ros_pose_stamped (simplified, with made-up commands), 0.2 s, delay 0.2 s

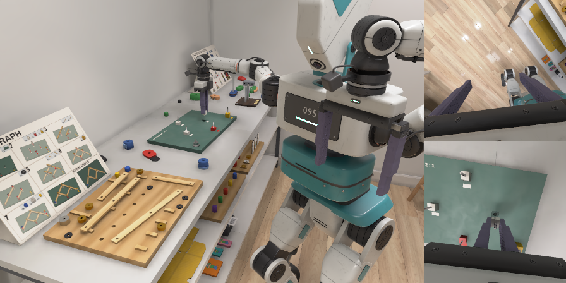R 4 -784 856, 0 0 -100, -86 -51 0, 21. L 349 268 1107, 0 0 -100, 0 -100 0, 128. Base. Camera 884 574 1442, -51 -75 -43, -82 57 -2
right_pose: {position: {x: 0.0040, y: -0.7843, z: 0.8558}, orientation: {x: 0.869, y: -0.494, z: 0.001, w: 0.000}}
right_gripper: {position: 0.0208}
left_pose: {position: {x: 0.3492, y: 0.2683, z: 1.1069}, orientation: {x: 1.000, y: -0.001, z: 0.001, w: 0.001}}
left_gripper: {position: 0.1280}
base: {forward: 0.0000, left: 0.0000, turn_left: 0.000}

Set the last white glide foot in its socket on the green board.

right_pose: {position: {x: 0.0066, y: -0.7843, z: 0.8561}, orientation: {x: 0.869, y: -0.495, z: 0.001, w: 0.000}}
right_gripper: {position: 0.0000}
